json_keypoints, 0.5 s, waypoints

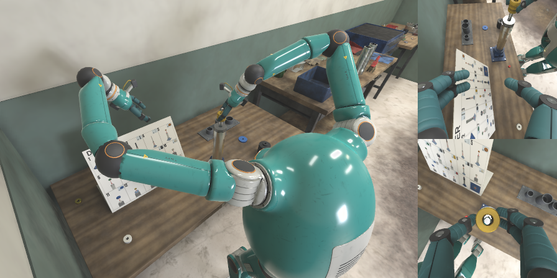R 424 61 362, 33 30 -89, 69 -72 1, 32, tips 0 -25 145, 12 23 146, -12 24 147. L 494 368 411, 5 -64 -77, -100 -8 0, 57, tips 0 37 136, 12 -37 137, -12 -37 137. Base. Camera -243 507 921, 65 -38 -66, -47 -88 5
{"right": {"points": [384.9, 24.4, 469.4, 406.7, 79.4, 361.9, 442.3, 41.9, 362.3], "thumb": [0.0, -25.1, 145.2], "index": [11.5, 22.9, 146.3], "middle": [-11.5, 24.5, 146.8]}, "left": {"points": [489.0, 444.9, 502.5, 456.0, 365.1, 410.7, 533.0, 371.0, 410.4], "thumb": [0.0, 37.4, 135.7], "index": [11.5, -37.0, 136.9], "middle": [-11.5, -36.8, 137.0]}, "base": [0.0, 0.0, 0.000]}

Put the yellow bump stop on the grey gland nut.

{"right": {"points": [384.1, 24.3, 432.9, 411.0, 73.6, 325.3, 436.0, 47.3, 325.7], "thumb": [0.0, -12.8, 141.2], "index": [11.5, 14.1, 143.6], "middle": [-11.5, 12.6, 143.8]}, "left": {"points": [489.4, 444.9, 501.6, 456.4, 365.1, 409.9, 533.3, 371.0, 409.4], "thumb": [0.0, 37.5, 135.7], "index": [11.5, -36.9, 137.0], "middle": [-11.5, -36.7, 137.1]}}
